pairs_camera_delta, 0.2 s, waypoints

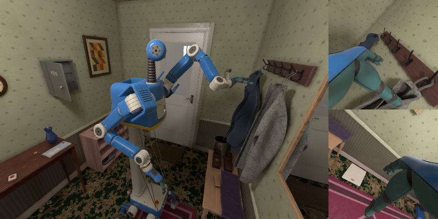R -51 494 848, -5 93 38, 85 24 -48, 96, tips 15 -12 123, 21 106 124, 4 106 125. L 549 -179 846, 93 18 -32, -37 37 -86, 96, tips 15 12 123, 21 -106 124, 4 -106 125. Base. Camera 1747, 3 -91 -41

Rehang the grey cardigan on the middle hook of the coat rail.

R: position x=-1 y=+0 z=+0 thumb thumb_x=+0 thumb_y=+0 thumb_z=+0 index index_x=+0 index_y=+0 index_z=+0 | L: position x=+26 y=+8 z=-15 rotation rx=+0.0 ry=+0.4 rz=-0.1 thumb thumb_x=+0 thumb_y=+0 thumb_z=+0 index index_x=+0 index_y=+0 index_z=+0 middle middle_x=+0 middle_y=+0 middle_z=+0 | base forward=+0 left=+0 turn_left=+0.0
